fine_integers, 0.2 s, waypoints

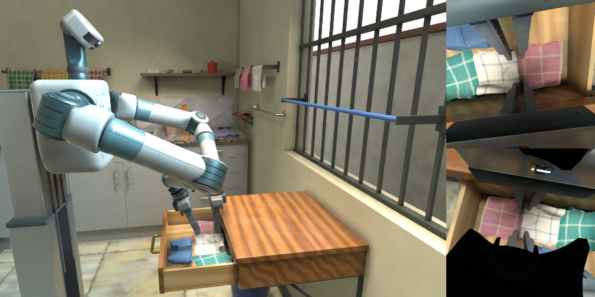R 440 69 752, 36 0 -93, 1 -100 0, 17. L 527 69 749, 5 0 -100, 0 100 0, 17. Base. Camera 378 -1049 1372, 15 96 -23, 99 -16 -1
43996,6879,75221,30879,94,5764,1719,52691,6944,74943,-47,30899,55,1662,0,0,0

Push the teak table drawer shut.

43932,6976,76131,30891,93,5784,1719,52486,6987,75745,-48,30902,63,1662,4,-2,0
